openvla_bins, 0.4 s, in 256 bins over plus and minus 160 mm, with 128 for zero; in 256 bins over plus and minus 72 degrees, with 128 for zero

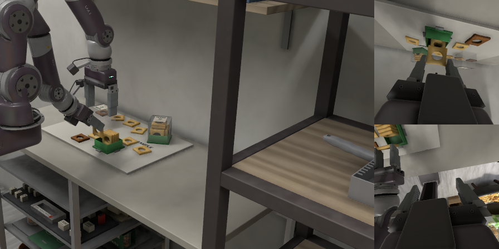R -260 -53 1525, -5 92 38, 74 29 -60, 94. L -320 -2 1742, 46 44 77, -75 -28 61, 52. Base. Camera 796, 5 -92 -38

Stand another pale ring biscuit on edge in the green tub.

128 128 128 128 128 128 255 132 130 134 128 128 128 133 128 128 128
